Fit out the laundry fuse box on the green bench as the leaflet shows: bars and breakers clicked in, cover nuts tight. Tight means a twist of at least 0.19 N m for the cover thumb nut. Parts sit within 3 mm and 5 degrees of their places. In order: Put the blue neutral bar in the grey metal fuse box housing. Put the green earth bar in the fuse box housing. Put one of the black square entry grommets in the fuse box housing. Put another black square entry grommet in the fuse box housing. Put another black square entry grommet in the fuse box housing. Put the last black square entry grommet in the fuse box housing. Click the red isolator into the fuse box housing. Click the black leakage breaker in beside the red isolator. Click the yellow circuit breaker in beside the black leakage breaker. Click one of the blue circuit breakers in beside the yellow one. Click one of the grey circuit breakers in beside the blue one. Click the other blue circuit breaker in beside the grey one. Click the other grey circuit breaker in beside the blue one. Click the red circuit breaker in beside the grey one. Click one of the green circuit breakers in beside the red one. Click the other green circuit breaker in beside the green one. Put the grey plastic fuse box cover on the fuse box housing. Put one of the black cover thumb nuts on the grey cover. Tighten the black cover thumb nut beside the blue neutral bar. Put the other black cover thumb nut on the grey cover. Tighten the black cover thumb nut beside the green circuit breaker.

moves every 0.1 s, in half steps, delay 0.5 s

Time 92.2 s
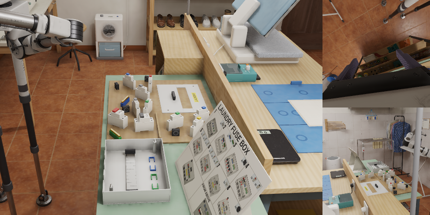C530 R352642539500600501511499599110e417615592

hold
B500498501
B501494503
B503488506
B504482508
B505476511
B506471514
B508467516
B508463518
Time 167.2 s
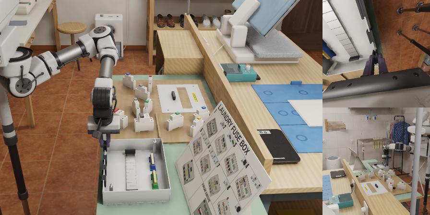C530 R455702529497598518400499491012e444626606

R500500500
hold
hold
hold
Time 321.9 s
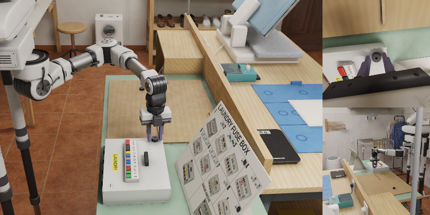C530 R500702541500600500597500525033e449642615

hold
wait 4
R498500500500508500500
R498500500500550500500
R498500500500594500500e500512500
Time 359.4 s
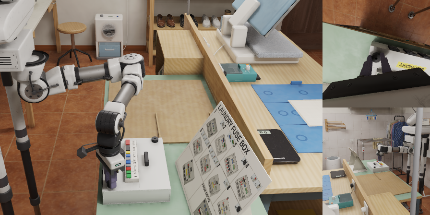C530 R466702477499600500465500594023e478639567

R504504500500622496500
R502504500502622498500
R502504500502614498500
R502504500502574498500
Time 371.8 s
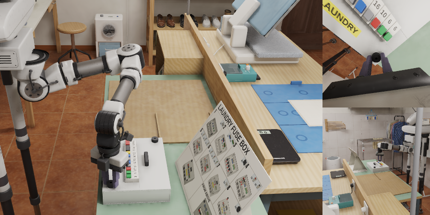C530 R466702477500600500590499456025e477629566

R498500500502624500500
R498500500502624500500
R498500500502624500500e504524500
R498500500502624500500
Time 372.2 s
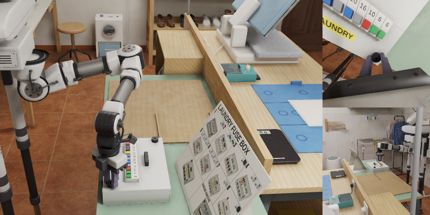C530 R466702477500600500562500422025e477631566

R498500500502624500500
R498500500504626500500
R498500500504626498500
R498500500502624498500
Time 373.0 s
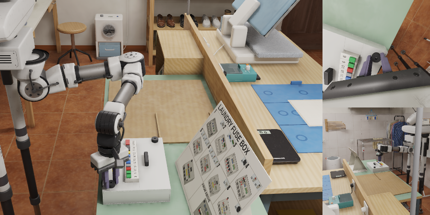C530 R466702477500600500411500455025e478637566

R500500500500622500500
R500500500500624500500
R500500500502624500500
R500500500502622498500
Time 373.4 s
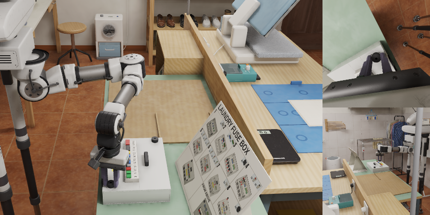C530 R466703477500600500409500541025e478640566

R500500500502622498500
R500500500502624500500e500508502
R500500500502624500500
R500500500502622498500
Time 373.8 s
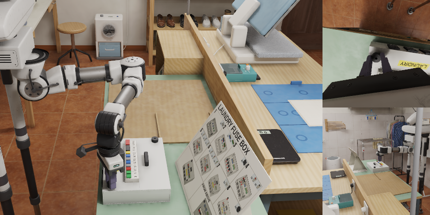C530 R466703477500600500474500597025e478642567

R500500500502622498500
R500500500502616498500
R500500500502574498500
R500500500502528498500
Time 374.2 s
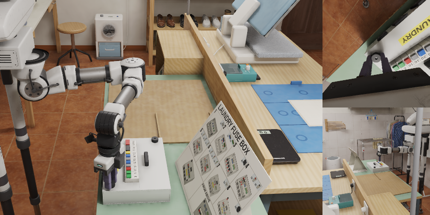C530 R466703477500600499559501581025e478643567

hold
hold
R500500500500500498510
R500500500500500498508
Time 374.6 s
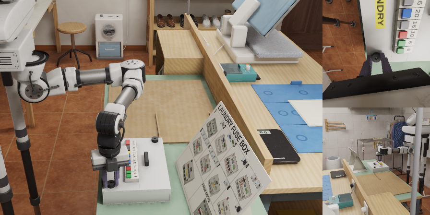C530 R466703477499600500599501511025e478644567

hold
hold
R500500500500492500500
R500500500500452500500
R500500500500406500500
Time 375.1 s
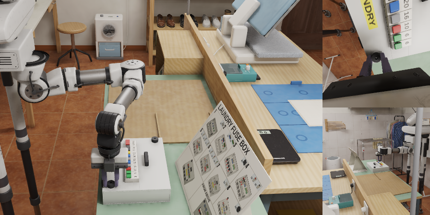C530 R466703477499600500600501507025e478644567

R500500500498382500500
R500500500498378500500
R500500500498378500500
R500500500500378500500
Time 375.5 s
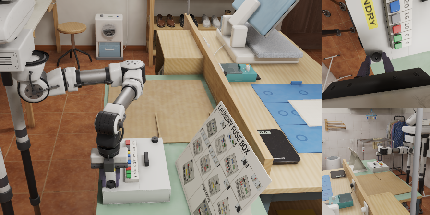C530 R466703477500600500600500508033e478644566

R500500500500376502500e500496500
R500500500498376502500
R500500500498376500500
R500500500500378500500
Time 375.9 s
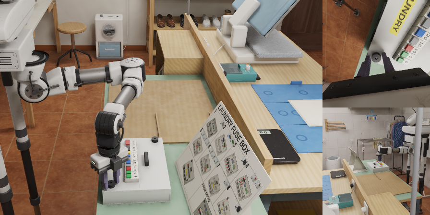C530 R466703477500600500558500581033e478641567

R500500500498378500500
R500500500498378500500
R500500502498376500500
R500500500498376500500e498488498
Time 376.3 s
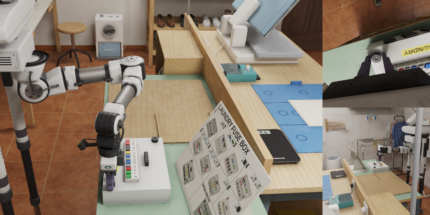C530 R466703477500600500473500596033e478639566

R500500500498378500500
R500500500498378502500
R500500500500378502500
R500500500500378500500e500488496
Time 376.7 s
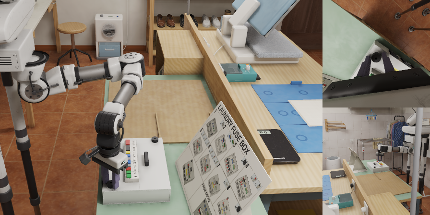C530 R466703477500600500409500541033e477636566

R500500498500378500500
R500500500498376500500
R500500500498376500500
R500498500498378500500
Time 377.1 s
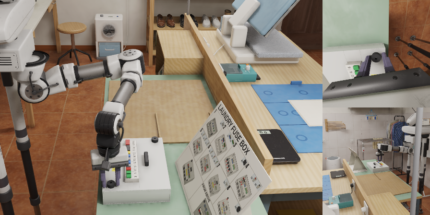C530 R466703477500600500411500455033e477633566

R500500500500378500500
R500500500500376500500
R500500500498376500500
R500498500498386500500
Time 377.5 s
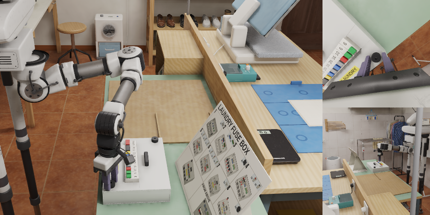C530 R466703477500600500479500402033e476629566

R500500500500426500500
hold
hold
hold
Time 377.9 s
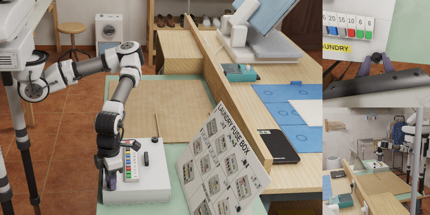C530 R466703477500600500562500422033e475624565

R500500500500500500467
hold
hold
hold
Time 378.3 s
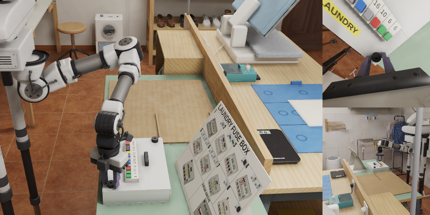C530 R466703477500600500590500456033e475622564

hold
hold
R500500500500526500500
R500500500500574500500
R500500500500610500500e507530507
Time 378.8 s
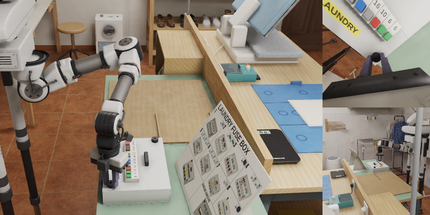C530 R466703477500600500590500456023e475622564

R500500500502622500500
R500500500502622500500
R500500500502622500500
R500500500502622500500
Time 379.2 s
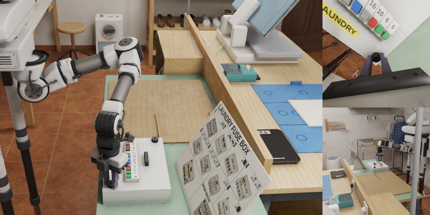C530 R466703477500600500577500436023e475623564

R500500500502624500500
R500500500502624500500
R500500500502622498500
R500500500502622498500e504522500
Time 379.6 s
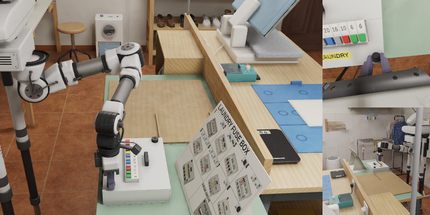C530 R466703477500600500500500400023e476629566

R500500500502624498500
R500500500502624498500
R500500500502622498500
R500500500502622498500
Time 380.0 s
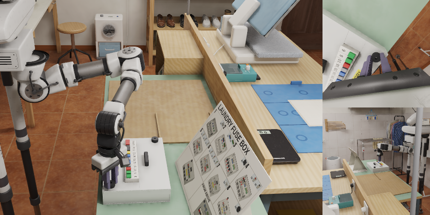C530 R466703477500600500423499437023e477632566

R500500500502624498500
R500500500500624498500
R498500500500624500500
R498500500502622500500
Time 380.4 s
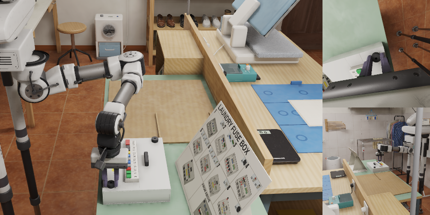C530 R466703477499600500402500520023e478636566

R498500500502622498500
R498500500502624498500e502516502
R498500500502624500500
R498500500502622500500
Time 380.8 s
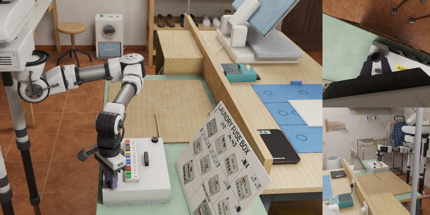C530 R466703477500600500454500589023e478639567

R498500500502622500500
R498500502502624500500
R498500502502624498500
R500500502502596498500
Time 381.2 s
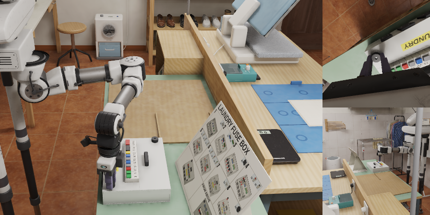C530 R466703477500600500539500592023e478642567

R500500502502548498500
R500500502502514498500
hold
hold
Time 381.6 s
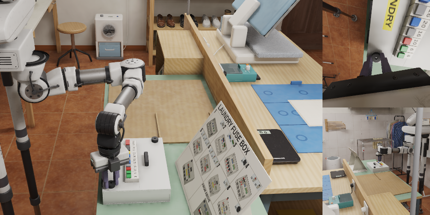C530 R466703477500600499596501528023e478643567

R500500502502498500510
hold
hold
hold
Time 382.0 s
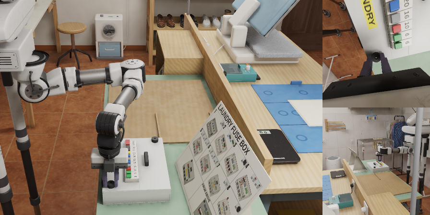C530 R466703477500600499600501506023e478644567

R500500500500476500500
R500500500500430500500e500498500
R500500500500396500500
R500500500500386500500
R500500500498384500500
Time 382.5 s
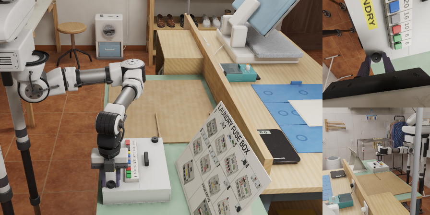C530 R466703477500600500600500507033e478643567

R500500500498384500500e498494500
R500500500498384500500
R500500500500384500500
R500498500500384500500e500490500
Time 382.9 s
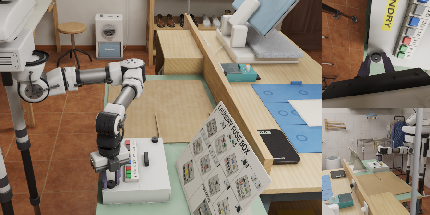C530 R466703477500600500577500564033e478642566

R500500498498384500500
R500500500498384500500
R500500500498384500500
R500500500498384500500
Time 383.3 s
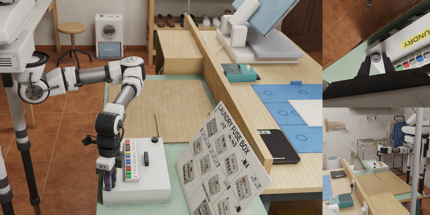C530 R466703477500600500504500600033e478640566

R500500500498384502500e500494498
R500500500498384502500
R500500500498384500500
R500500500500384500500
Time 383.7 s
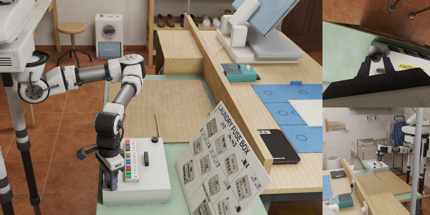C530 R466703477500600500428500570033e478638566

R500500500500384500500
R500500500498384500500
R500500500498384500500
R500500500500408500500
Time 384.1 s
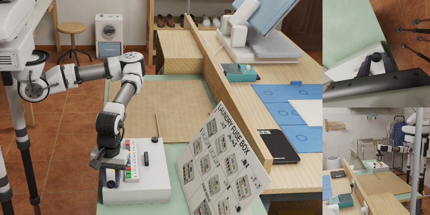C530 R466703477500600500400500493033e478636566

R500500500500454500500
hold
hold
R500500500500500500500
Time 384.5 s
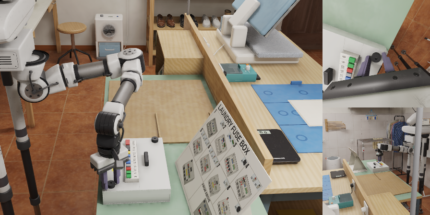C530 R466703477500600500438500421033e477632566

hold
hold
R500500500500500500467
hold
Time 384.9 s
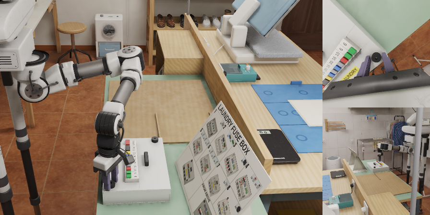C530 R466703477500600500456500410033e477631566

hold
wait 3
R500500500500528500500
R500500500500574500500
R500500500502608500500e504524500
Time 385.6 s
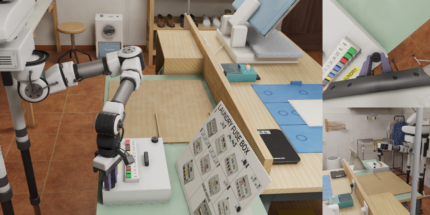C530 R466703477500600500456500410025e477631566

R500500500502622500500
R500500500502624500500
R500500500502624498500
R500500500502624498500
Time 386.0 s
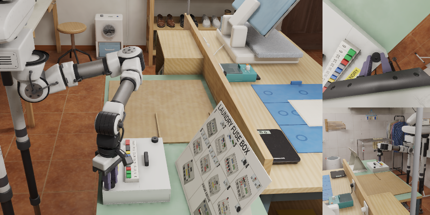C530 R466703477500600500436500423025e477632566

R500500500502624498500
R500500500502624498500
R500500500502622498500
R500500500500608500500
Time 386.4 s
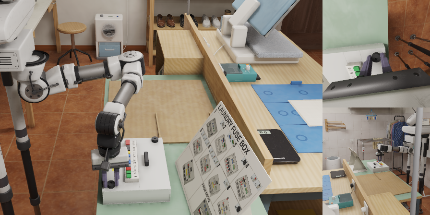C530 R466703477500600500400500500025e478636566

R500500500500586500500
R500500500500566500500
R500500500500560498500
R500500500500546500500
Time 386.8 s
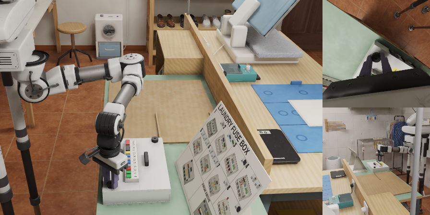C530 R466703477500600500437500578025e478638566

R500500500500524500500
hold
hold
R500500500500502500513
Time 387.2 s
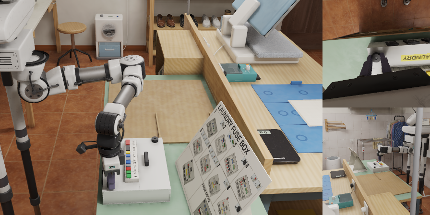C530 R466703477500600500485500599023e478640566

hold
hold
hold
hold
hold
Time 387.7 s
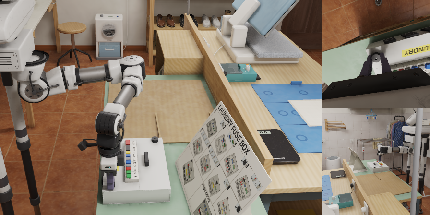C530 R466703477500600500495500600023e478640567

R500488500
R498470502e498490502
R495440507e496480502
R489416509500500500540e493462507
R489400509500500500540e490452503
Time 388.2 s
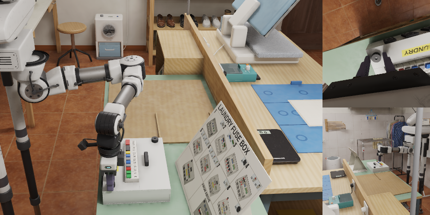C530 R466703477500600500496500600036e478640567

R491400507500500500540e488448501
R496416502502500500540e492458497
R500438500502500500540
R500466500500502500527
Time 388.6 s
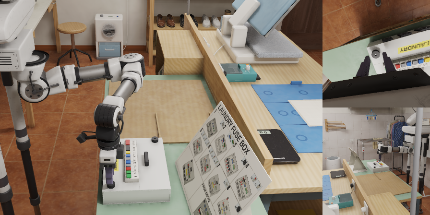C530 R465692478500600500496500600036e477635568

R500488500
hold
hold
hold
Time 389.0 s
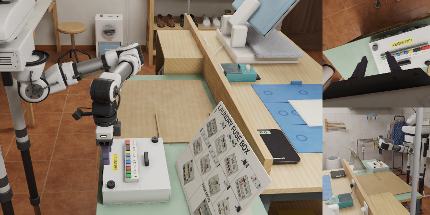C530 R464674479500600500496500600067e475627567

R500500500
hold
hold
hold
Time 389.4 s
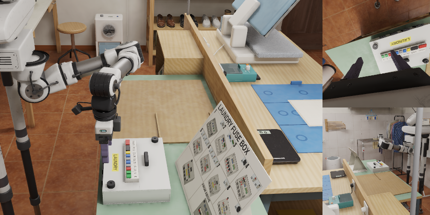C530 R464672479500600500497500600080e475626567

hold
hold
hold
hold
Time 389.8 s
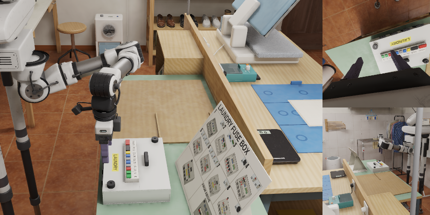C530 R464672479500600500497500600080e475626567

hold
hold
hold
hold
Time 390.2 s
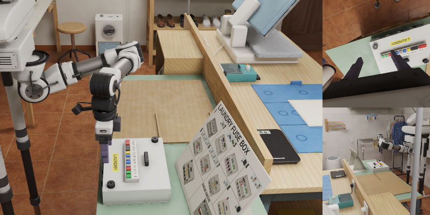C530 R464672479500600500497500600080e475626567

done
